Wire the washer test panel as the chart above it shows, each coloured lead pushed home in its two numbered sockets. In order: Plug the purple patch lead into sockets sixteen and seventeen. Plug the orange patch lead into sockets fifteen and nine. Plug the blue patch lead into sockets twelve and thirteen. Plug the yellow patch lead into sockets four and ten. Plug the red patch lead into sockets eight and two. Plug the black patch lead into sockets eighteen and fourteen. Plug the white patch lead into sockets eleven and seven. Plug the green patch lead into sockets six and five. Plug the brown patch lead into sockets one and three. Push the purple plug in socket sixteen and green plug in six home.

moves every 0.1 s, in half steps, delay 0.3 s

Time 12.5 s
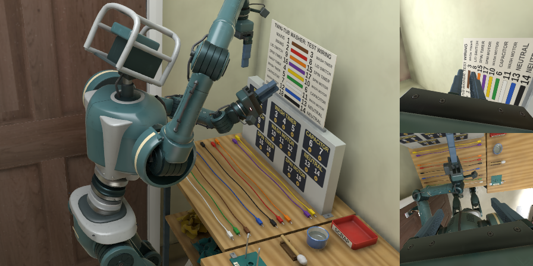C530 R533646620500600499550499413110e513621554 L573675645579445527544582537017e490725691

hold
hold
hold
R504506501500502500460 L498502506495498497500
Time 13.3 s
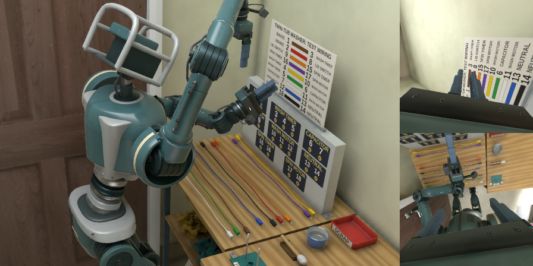C530 R533646620501600499549499413100e513621554 L572675646578445529545582536017e490726691

R529536511500516493460e530514499 L484512540469490481500
R528536512500516493460e527514499 L483512542468490480500
R526536511500516493460e520510502 L485514539468490480500
R526536511500516493500e520510502 L485512539469490481500
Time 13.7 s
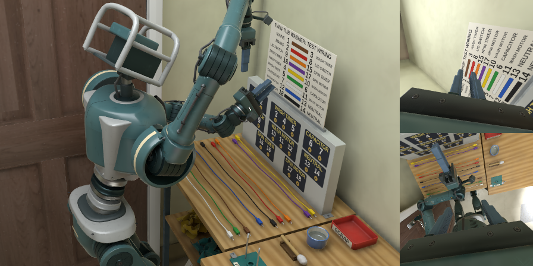C530 R538653622505600499539497408064e518623554 L569677653570443544552582523017e489730688

R528536509501516496500e525514503 L484514540469488481500
R529536511501516496500e519510504 L484514540469488481500
R529536511500518493500e510506507 L485516539469490481500
R525536510500516493500 L484516537469490481500
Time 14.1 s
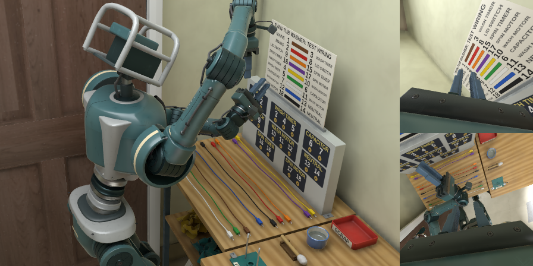C530 R544661624510599498528495404028e523626554 L566680662557447562563577508017e489734683

R526536508500516493500e515510506 L483518539469490481500
R528542505502520494500e526516501 L484524540470490479500
R527550499502522494500e526516494 L483532542472490478500
R527556492503522495500e531520487 L482542544473490476500e488530475
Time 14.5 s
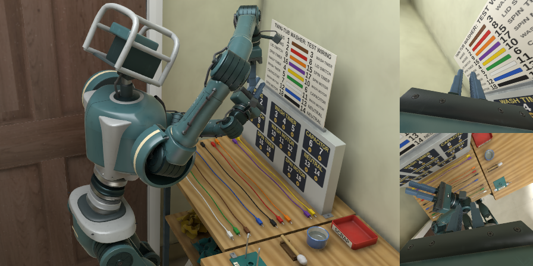C530 R550668626514599497515495401020e527628555 L562684670545456578573568497017e490737678

R526558487503524495500e530522482 L480548542474490475500e484534470
R526560487505526496500e523516484 L480552542474490475500
R525560488505526496500 L480550542474490475500e486524478
R525562488503524495500e526522487 L478550543474488475500e486528468
